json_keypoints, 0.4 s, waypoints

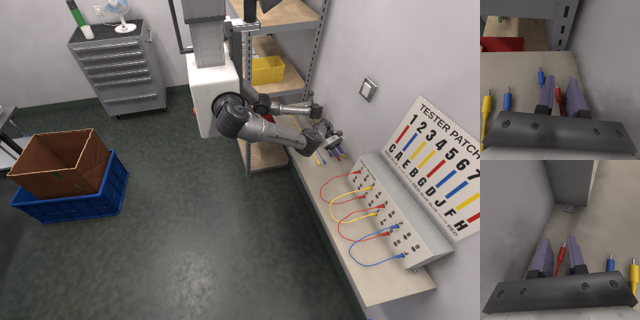R 632 -167 53, 35 -81 -47, -92 -39 0, 25. L 628 251 54, 21 86 -46, 97 -24 0, 20. Base. Camera -46 -865 1004, 11 63 -77, 98 -20 -3
{"right": {"points": [589.8, -69.8, 109.7, 652.1, -158.3, 53.2, 611.1, -175.9, 53.2]}, "left": {"points": [602.2, 148.1, 109.6, 647.4, 246.5, 54.2, 608.4, 256.3, 54.3]}, "base": [0.0, 0.0, 0.000]}

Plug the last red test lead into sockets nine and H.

{"right": {"points": [597.8, -68.5, 76.9, 659.6, -157.6, 20.8, 618.5, -175.0, 20.9]}, "left": {"points": [607.9, 147.0, 76.8, 653.4, 244.9, 20.6, 614.3, 254.6, 20.3]}}
